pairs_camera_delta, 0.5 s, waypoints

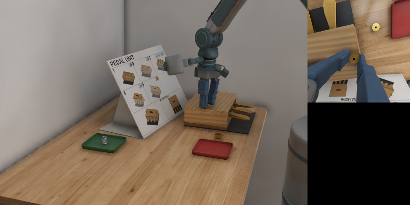R 188 6 1554, -3 95 31, -73 19 -65, 24. Base. Camera 561, 2 -95 -30

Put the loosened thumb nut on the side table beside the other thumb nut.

position x=+14 y=+1 z=-4 rotation rx=+1.0 ry=-64.9 rz=-21.5 grip=-4 | base forward=+0 left=+0 turn_left=+0.0
